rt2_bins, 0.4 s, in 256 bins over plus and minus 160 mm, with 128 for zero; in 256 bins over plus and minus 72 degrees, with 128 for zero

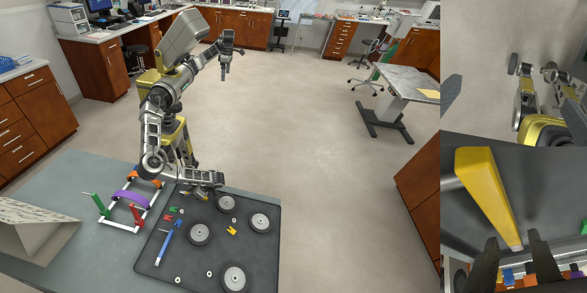R 251 -369 27, -68 -1 -73, 1 -100 0, 32. L 268 241 388, 0 0 -100, 0 -100 0, 110. Base. Camera 512 -910 883, -16 72 -67, 97 25 5

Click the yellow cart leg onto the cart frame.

0 128 128 124 128 128 128 181 128 128 128 128 128 128 0 128 128 128
